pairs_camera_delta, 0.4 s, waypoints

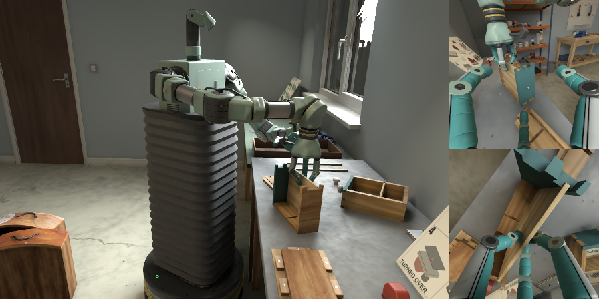R 259 104 1023, -2 95 31, 97 -5 24, 2, tips 0 -11 146, 6 6 144, -5 6 146. L 256 12 1198, -35 37 -86, -86 -50 13, 117, tips 0 67 147, 58 -33 147, -58 -33 147. Base. Camera 1365, 1 -95 -31

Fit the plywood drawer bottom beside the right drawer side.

R: position x=+0 y=+1 z=+0 rotation rx=+0.0 ry=+0.0 rz=+0.1 grip=+12 thumb thumb_x=+0 thumb_y=-9 thumb_z=+0 index index_x=+8 index_y=+5 index_z=+0 middle middle_x=-10 middle_y=+5 middle_z=+0 | L: position x=-14 y=+9 z=+17 rotation rx=-0.4 ry=+16.0 rz=-38.2 grip=+1 thumb thumb_x=+0 thumb_y=+0 thumb_z=+0 index index_x=+0 index_y=+0 index_z=+0 middle middle_x=+0 middle_y=+0 middle_z=+0 | base forward=+0 left=+0 turn_left=+0.0
